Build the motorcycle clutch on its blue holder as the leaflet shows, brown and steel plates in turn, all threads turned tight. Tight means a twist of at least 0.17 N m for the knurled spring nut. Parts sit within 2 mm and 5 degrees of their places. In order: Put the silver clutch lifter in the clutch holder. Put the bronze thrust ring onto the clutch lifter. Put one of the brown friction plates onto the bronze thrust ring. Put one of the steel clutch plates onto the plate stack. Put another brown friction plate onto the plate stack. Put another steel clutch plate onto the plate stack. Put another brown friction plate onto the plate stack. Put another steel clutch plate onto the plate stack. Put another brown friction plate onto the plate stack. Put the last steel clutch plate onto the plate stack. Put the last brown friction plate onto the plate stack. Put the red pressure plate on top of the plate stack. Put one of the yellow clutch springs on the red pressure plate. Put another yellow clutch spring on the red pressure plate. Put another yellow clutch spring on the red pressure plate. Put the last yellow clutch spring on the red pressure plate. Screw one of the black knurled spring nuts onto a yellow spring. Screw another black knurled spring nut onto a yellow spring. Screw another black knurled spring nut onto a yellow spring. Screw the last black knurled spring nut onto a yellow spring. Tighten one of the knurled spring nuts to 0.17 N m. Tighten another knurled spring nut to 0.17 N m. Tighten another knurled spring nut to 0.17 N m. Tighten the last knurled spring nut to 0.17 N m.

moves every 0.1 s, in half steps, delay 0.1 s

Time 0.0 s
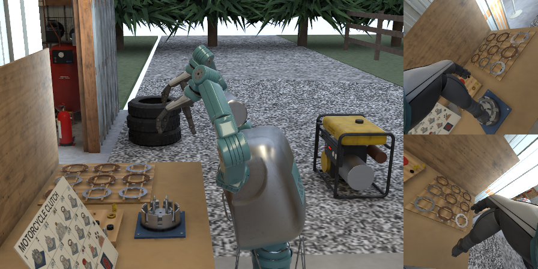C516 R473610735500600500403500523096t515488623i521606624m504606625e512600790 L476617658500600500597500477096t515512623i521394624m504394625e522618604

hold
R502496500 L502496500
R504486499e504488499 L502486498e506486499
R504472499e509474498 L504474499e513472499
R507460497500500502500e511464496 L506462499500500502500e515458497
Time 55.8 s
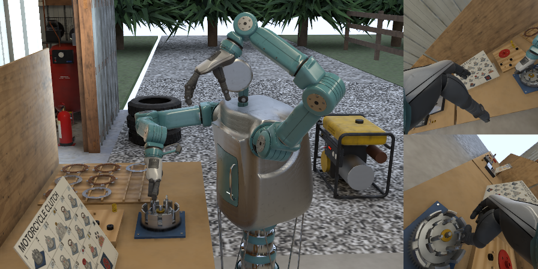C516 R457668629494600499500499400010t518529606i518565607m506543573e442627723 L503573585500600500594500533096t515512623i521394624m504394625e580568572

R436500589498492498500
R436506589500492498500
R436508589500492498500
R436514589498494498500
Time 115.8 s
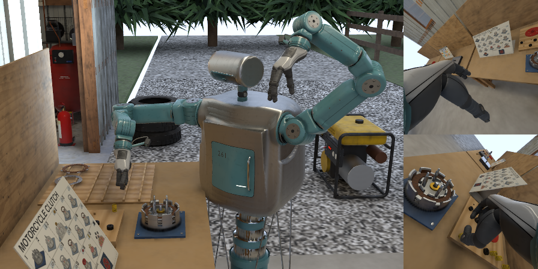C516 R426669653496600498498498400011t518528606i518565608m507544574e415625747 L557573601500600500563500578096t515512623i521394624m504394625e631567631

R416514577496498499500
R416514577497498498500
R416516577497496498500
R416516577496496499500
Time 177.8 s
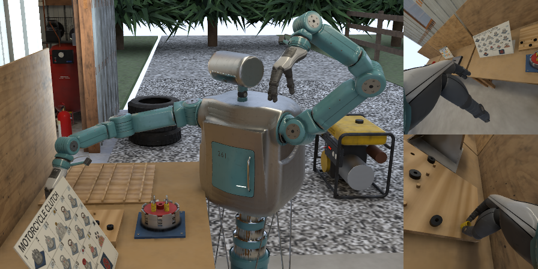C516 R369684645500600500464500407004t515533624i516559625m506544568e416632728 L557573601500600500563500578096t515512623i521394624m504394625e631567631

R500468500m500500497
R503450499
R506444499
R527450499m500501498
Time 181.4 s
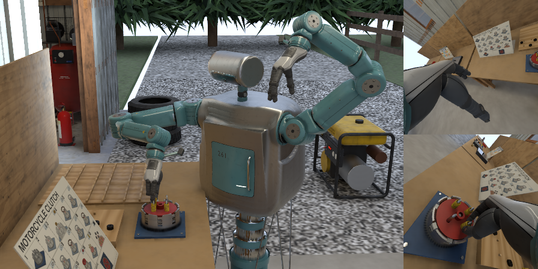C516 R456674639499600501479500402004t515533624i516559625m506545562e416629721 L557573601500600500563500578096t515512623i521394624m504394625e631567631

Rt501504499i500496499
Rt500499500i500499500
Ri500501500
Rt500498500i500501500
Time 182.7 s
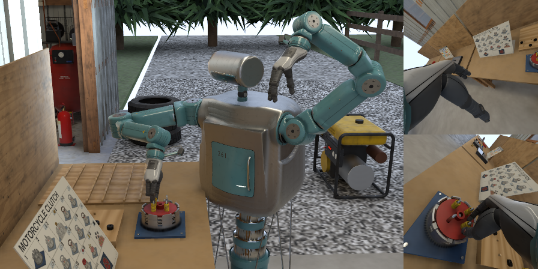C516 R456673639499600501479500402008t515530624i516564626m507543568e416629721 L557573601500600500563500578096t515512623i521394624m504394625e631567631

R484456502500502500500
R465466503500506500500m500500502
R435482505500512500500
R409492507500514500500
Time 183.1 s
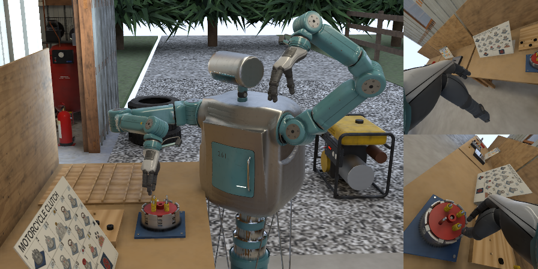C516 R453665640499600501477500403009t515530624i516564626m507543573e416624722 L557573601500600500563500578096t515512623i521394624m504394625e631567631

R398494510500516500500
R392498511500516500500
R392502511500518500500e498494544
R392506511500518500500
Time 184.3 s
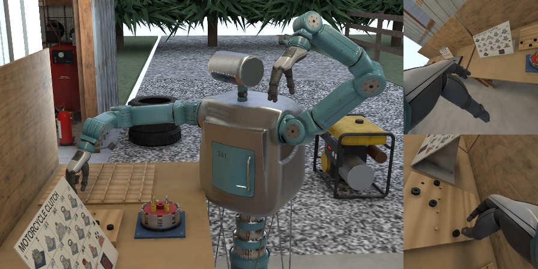C516 R387668646500600501444501417009t515530624i516564626m507543574e414625737 L557573601500600500563500578096t515512623i521394624m504394625e631567631

R394514509499518502500
R401514509499516502500
R414512508500514500500
R442508505500510500500
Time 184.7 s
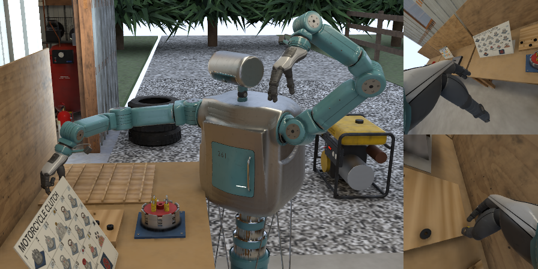C516 R365671648500600500434500425009t515530624i516564626m507543574e415625730 L557573601500600500563500578096t515512623i521394624m504394625e631567631

R473502501
hold
R500500500
hold
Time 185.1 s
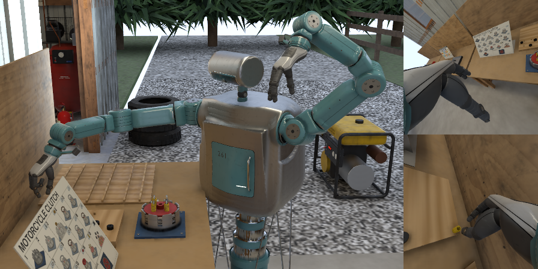C516 R357672648501600500431500428009t515530624i516564626m507543574e415625724 L557573601500600500563500578096t515512623i521394624m504394625e631567631

R500512500t501497500i500503500
R500532500
R501546498
R500546500t500499500
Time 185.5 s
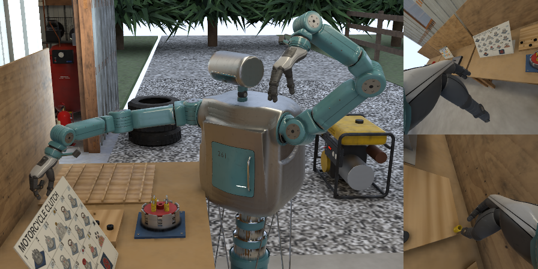C516 R357675648500600500431500428012t515528624i516566626m507543574e415627724 L557573601500600500563500578096t515512623i521394624m504394625e631567631

R500538500
R500528500
R500518500
hold
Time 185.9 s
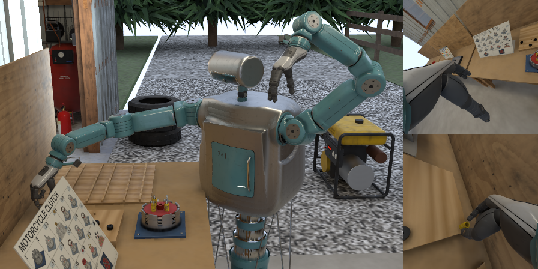C516 R357683648500600500431500428013t515527624i516567626m507543574e416631724 L557573601500600500563500578096t515512623i521394624m504394625e631567631

hold
hold
Rt500506500i500494500
hold
Ri500494500
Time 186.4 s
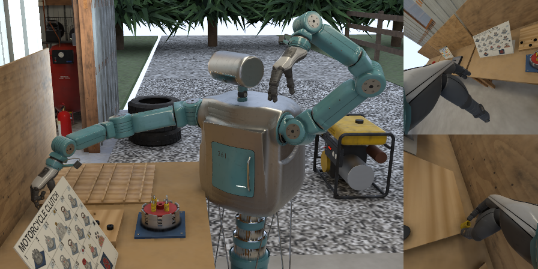C516 R357684648500600500431500428012t515528625i516566626m507543574e416631724 L557573601500600500563500578096t515512623i521394624m504394625e631567631

Rt500505500i500494500
Rt500502499i500497499
Rt500506498i501494498m500500498
Rt500508497i501492497m500500497
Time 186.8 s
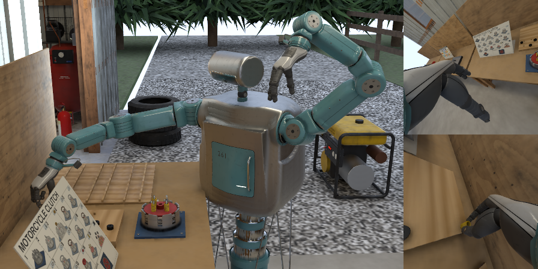C516 R357684648500600500431500428005t515532625i515561626m507543574e416631724 L557573601500600500563500578096t515512623i521394624m504394625e631567631

Rm500500497
Rt500508498i501492498m500500497
Rm500500497
Rm500500497
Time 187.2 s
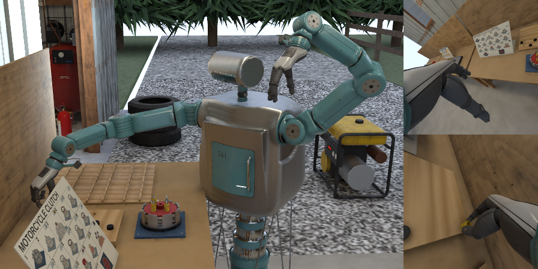C516 R357684648500600500431500428004t515533624i515560626m507544570e416631724 L557573601500600500563500578096t515512623i521394624m504394625e631567631

Rt501508498m500500497
hold
Rm500500497
R500488500
R500468500m500500497
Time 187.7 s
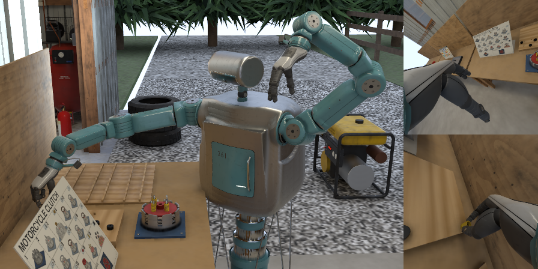C516 R357684648500600500431500428004t515533624i515560626m507544566e416631724 L557573601500600500563500578096t515512623i521394624m504394625e631567631

R503452499
R507444497499498502500e495468511
R528450497500492500500m500501498e495474523
R557464497500484500500e495486537
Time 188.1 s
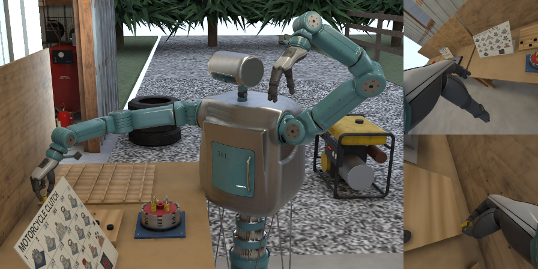C516 R358674648499600500432499427004t515533624i515560626m507544564e415627725 L557573601500600500563500578096t515512623i521394624m504394625e631567631

R584476496500476500500e495494547
R601482492500472500500e498498547
R611486492501470498500e498494539
R614488491501468498500
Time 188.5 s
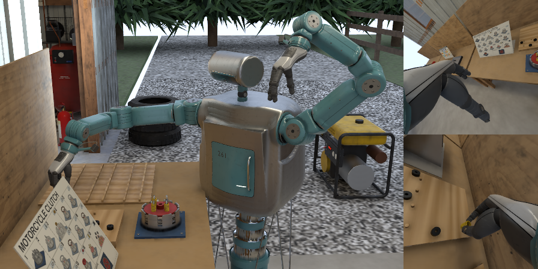C516 R376669647499600500446499416004t515533624i515560626m507545562e414625734 L557573601500600500563500578096t515512623i521394624m504394625e631567631

R613486493501468498500
R611484492499468497500
R611486492499468497500
R612486490501468498500
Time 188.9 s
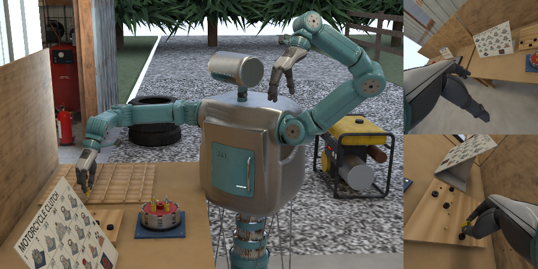C516 R400666645499600500466499406004t515533624i515560626m507545562e414624740 L557573601500600500563500578096t515512623i521394624m504394625e631567631

R612486490501468498500
R612484490499468497500
R611486492501470498500e499492483
R611488492500470500500
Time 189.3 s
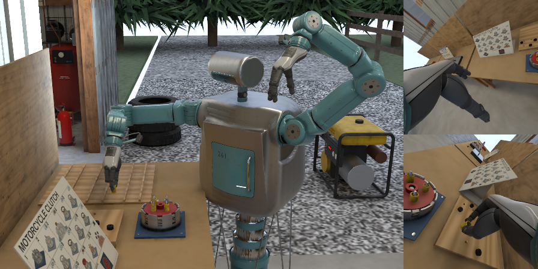C516 R424663643500600500489500401004t515533624i515560626m507545562e414624739 L557573601500600500563500578096t515512623i521394624m504394625e631567631

R611490492500468500500
R611494492501468498500
R609496490501468498500
R608498492499470497500
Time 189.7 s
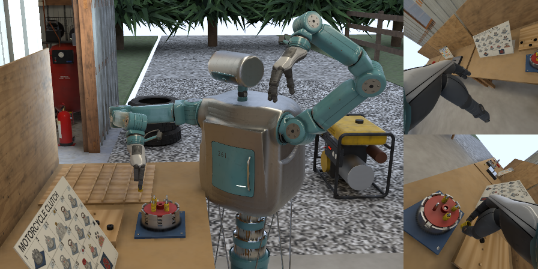C516 R447661641499600500512500401004t515533624i515560626m507545562e414623732 L557573601500600500563500578096t515512623i521394624m504394625e631567631

R595500493498474499500e506498451
R575500495500480500500
R548500496500486500500
R523500498
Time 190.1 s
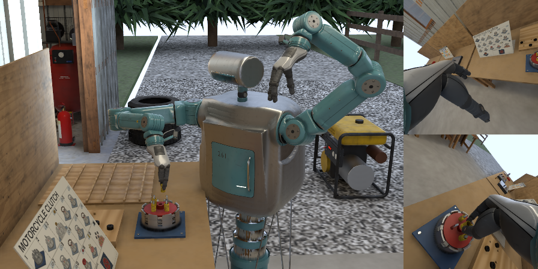C516 R466661640499600500529500404004t515533624i515560626m507545562e416623722 L557573601500600500563500578096t515512623i521394624m504394625e631567631

hold
hold
hold
hold
R499512502495500497500
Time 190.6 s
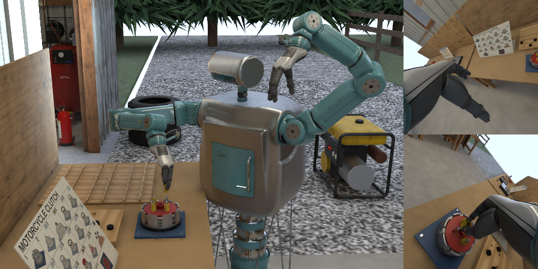C516 R467661640500600500530500405004t515533624i515560626m507545562e416623720 L557573601500600500563500578096t515512623i521394624m504394625e631567631

R501522503492498497500
R501526503494498498500
R500526500
R500532500
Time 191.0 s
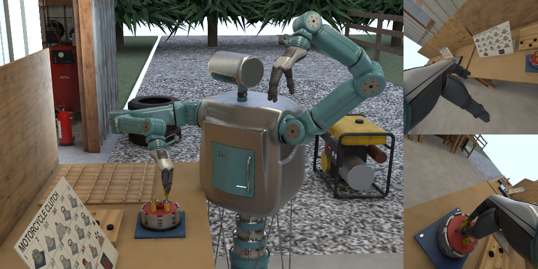C516 R467665640501600496531495405004t515533624i515560626m507545562e416626723 L557573601500600500563500578096t515512623i521394624m504394625e631567631

R500538500
R500536500t499507498i501491497
R500530500
R500518500
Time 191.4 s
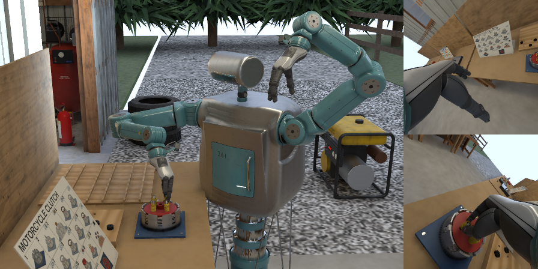C516 R467673640501600496531495405004t515533624i516560626m507545562e416630724 L557573601500600500563500578096t515512623i521394624m504394625e631567631

hold
hold
Rt500506499i501494498
Rt500502500i500498500
Rt500499500i500501500
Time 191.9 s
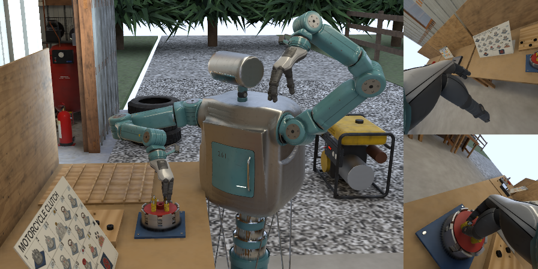C516 R467674640501600496531495405005t515533624i516560625m507545562e416631724 L557573601500600500563500578096t515512623i521394624m504394625e631567631

Rt500499500i500501500
Rt500498500i500501500
Rt500498500i500502500
hold
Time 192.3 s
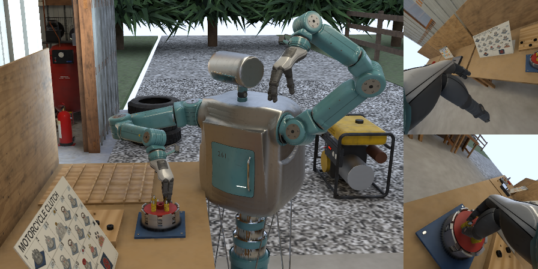C516 R467674640501600496531496405008t514531625i515562626m507545562e416631724 L557573601500600500563500578096t515512623i521394624m504394625e631567631

Rm500500502
Ri500501500m500499505
Rt501500500m499499508
Rm499499505
hold
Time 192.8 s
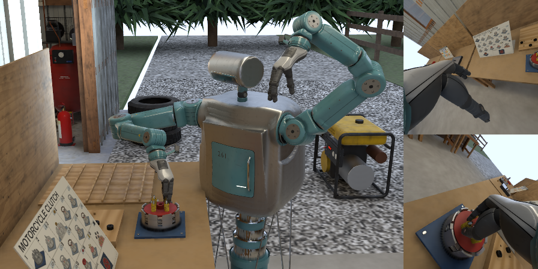C516 R467674640501600496531495405009t514530624i516564626m507544567e416631724 L557573601500600500563500578096t515512623i521394624m504394625e631567631

R500496500m500500502
R500480500
R498462499m500500502
R492454495m500500502
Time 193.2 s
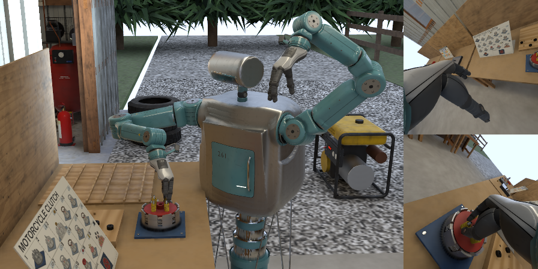C516 R467672640501600496531495405009t515530625i516564626m506543570e416631724 L557573601500600500563500578096t515512623i521394624m504394625e631567631

R481460490500498500500m500500502
R453474476502494501500m500500502e498478499
R429488463502490501500m500500502
R413496455502488501500
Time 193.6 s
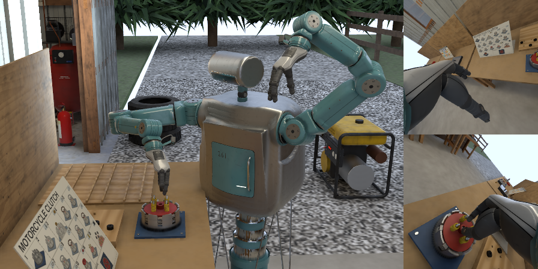C516 R462664638501600496533496406009t515530625i516564626m506543573e416626723 L557573601500600500563500578096t515512623i521394624m504394625e631567631

R408500451502486501500
R406510450502486501500
R408522451502486501500
R409534452503486502500
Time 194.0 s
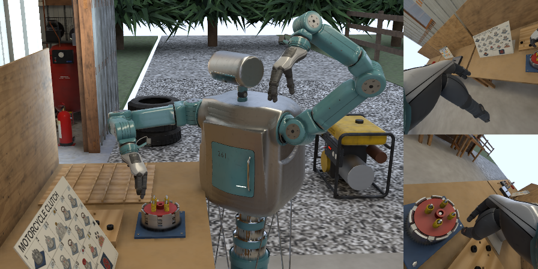C516 R443665628501600498542497409009t515530625i516564626m506543574e416626719 L557573601500600500563500578096t515512623i521394624m504394625e631567631

R414542456503488502500
R425542461501490503500
R439538469501492503500
R463522483
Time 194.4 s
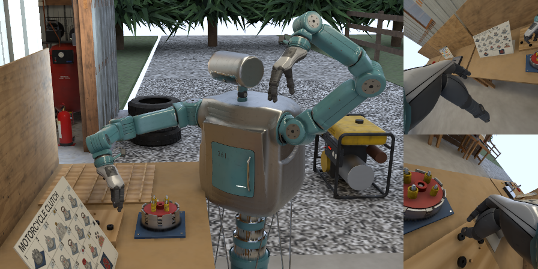C516 R426672618501600500550499414009t515530625i516564626m506543574e420630708 L557573601500600500563500578096t515512623i521394624m504394625e631567631

R486508493
hold
hold
Rt500498500i500502500
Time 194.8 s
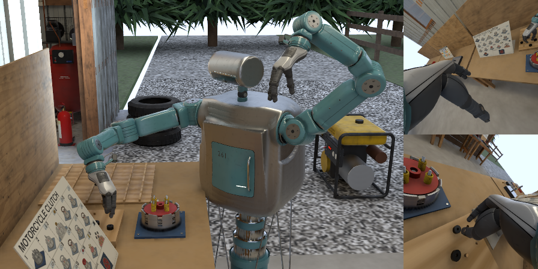C516 R421675616500600500552500415009t515530625i516564626m506543574e422631704 L557573601500600500563500578096t515512623i521394624m504394625e631567631

Rt500494500i500506500
hold
hold
hold
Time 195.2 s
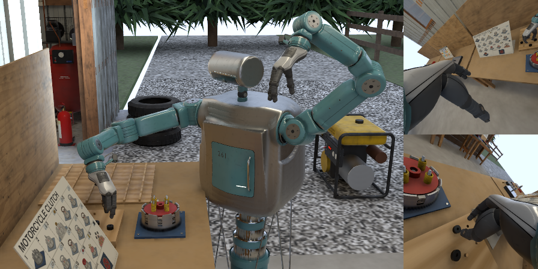C516 R421675616500600500552500414017t515525625i516569626m506543574e422631704 L557573601500600500563500578096t515512623i521394624m504394625e631567631

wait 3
R500504500
R501522503500498500500
R501542503500496500500e502512501
R501548503500496500500
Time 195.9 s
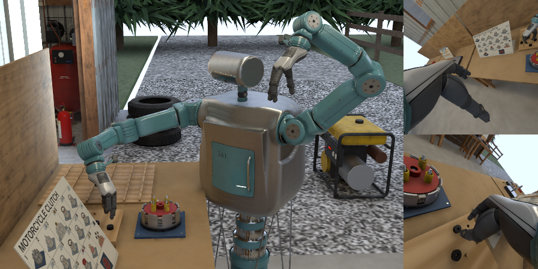C516 R421677616500600500552500415018t515524624i516570626m506543574e422632704 L557573601500600500563500578096t515512623i521394624m504394625e631567631

R499540502
R500530500
R500522500
R500512500
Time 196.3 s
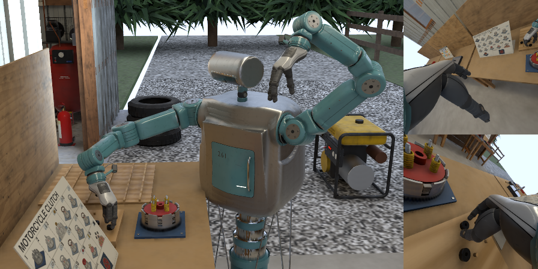C516 R421686617500600500554500416018t515524624i516570626m506543574e423635704 L557573601500600500563500578096t515512623i521394624m504394625e631567631

hold
hold
Rt500504500i499496500
Rt500506500i499493500
Rt500506500
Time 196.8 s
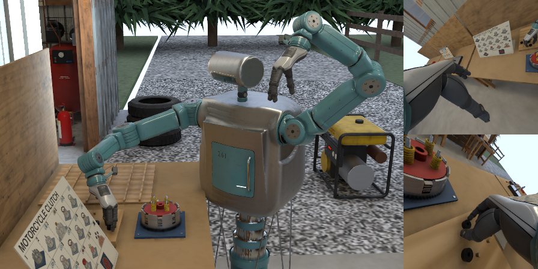C516 R421687616500600500554500416015t515525625i515568626m506543574e423636704 L557573601500600500563500578096t515512623i521394624m504394625e631567631

Rt500505500i501492500
Rt500500499i501496499
Rt500504499i501493498
R500502500t501509498i501491497m500500497
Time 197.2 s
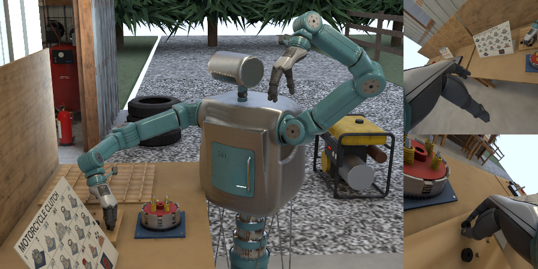C516 R421687616500600500554500416010t515528625i515563626m506543574e423636704 L557573601500600500563500578096t515512623i521394624m504394625e631567631

Rt501511497i501491497
Rt501511497i501491497m500500497
Rm500500497
Rm500500497
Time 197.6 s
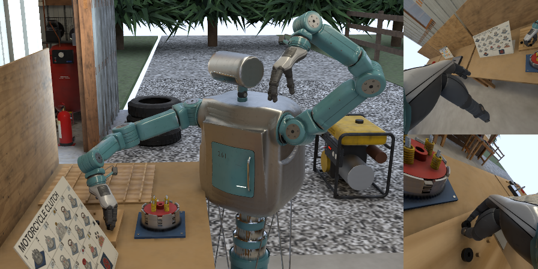C516 R421687617500600500554500416008t515529624i515562625m506544571e423636704 L557573601500600500563500578096t515512623i521394624m504394625e631567631

Rm500500497
hold
Rm500500497
R500496500
R500482500
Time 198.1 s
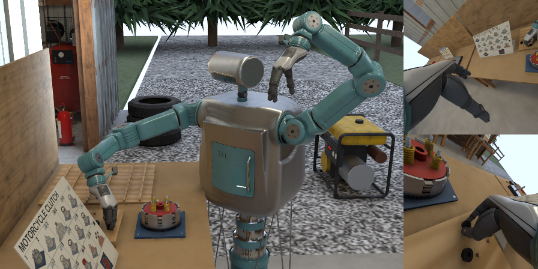C516 R421687617500600500554500416008t515529624i515562625m507544567e423636704 L557573601500600500563500578096t515512623i521394624m504394625e631567631

R500464500t501509498i502490497m500500497
R500452500
R504448501500498500500
R516448505500496500500t501510497m500501499
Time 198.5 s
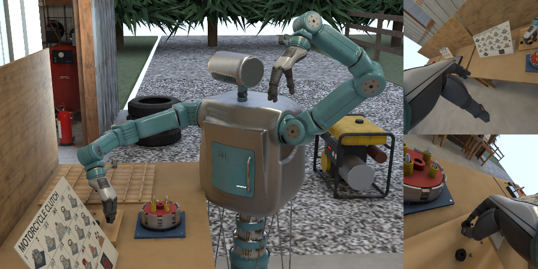C516 R421680616500600500554500416009t515529624i516562625m507544564e423633704 L557573601500600500563500578096t515512623i521394624m504394625e631567631

R531448511500494500500
R553448518500490500500
R570448525500484500500e488476521
R582460528500482500500e490480519
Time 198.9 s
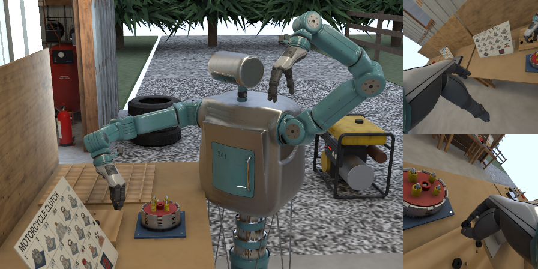C516 R430669619500600500559500419009t516529624i516562625m507545563e421629707 L557573601500600500563500578096t515512623i521394624m504394625e631567631

R588474529501480498500e494490513
R588490529501480498500e496500509
R582498528501482498500
R568502523501486498500
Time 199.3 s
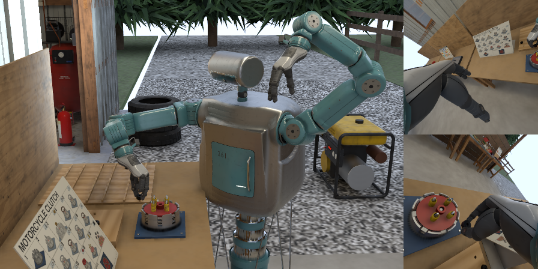C516 R448664625499600500570500428009t516529624i516562625m507545563e419626710 L557573601500600500563500578096t515512623i521394624m504394625e631567631

R548502517501490498500
R525502509500494500500
R509502504
hold
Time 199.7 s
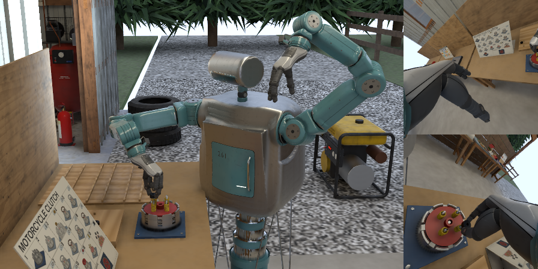C516 R457664629499600500574500433009t516529624i516562625m507545563e419627711 L557573601500600500563500578096t515512623i521394624m504394625e631567631

R498500499
R498500499
R501508498
R501518498
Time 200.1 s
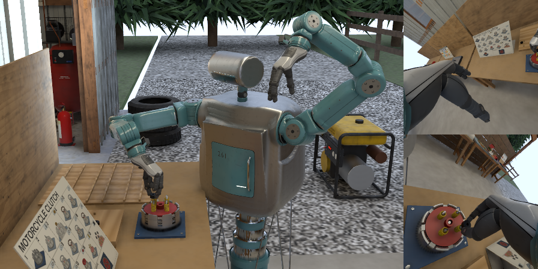C516 R457664629500600500574500433009t516529624i516562625m507545563e419627710 L557573601500600500563500578096t515512623i521394624m504394625e631567631

R501520498
R499516497
R500514500
R500512500
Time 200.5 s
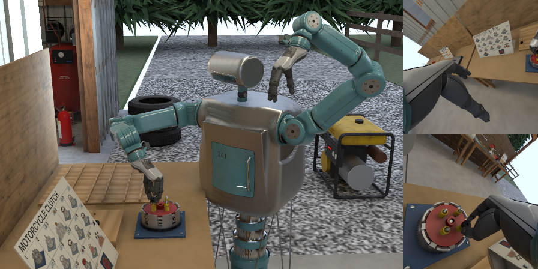C516 R457668628500600500574500433009t516529624i516562625m507545563e419629710 L557573601500600500563500578096t515512623i521394624m504394625e631567631

R500508500
hold
hold
R498504521t500505499i500495499
R497506537t500501500i500501500
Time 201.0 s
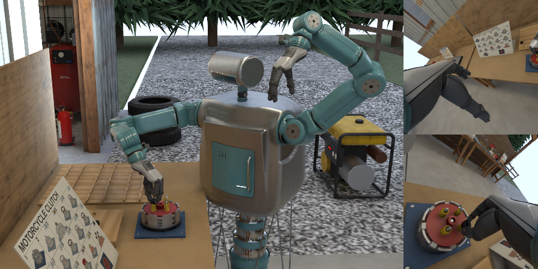C516 R457669628500600500574500433009t516529624i516562625m507545563e419630710 L557573601500600500563500578096t515512623i521394624m504394625e631567631

R492506523501500498500t501498500
R482502495t500495501i501498499
R474502478t500495500i500497499
R472502474t500496500i500497499
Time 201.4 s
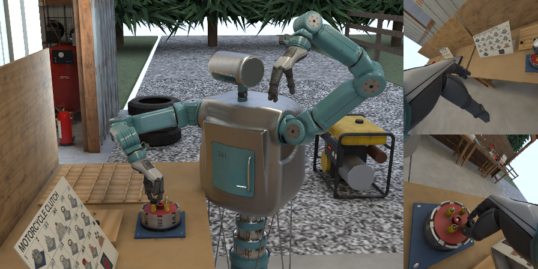C516 R456670632501600500574499433013t516529624i516569627m507545563e418631714 L558573602500600500563500578096t515512623i521394624m504394625e631567631

R496502469t500498500i500494498e509492472
R528500465i500493498
R536498485i500499499m500499502
R527500510i500502500m500499506
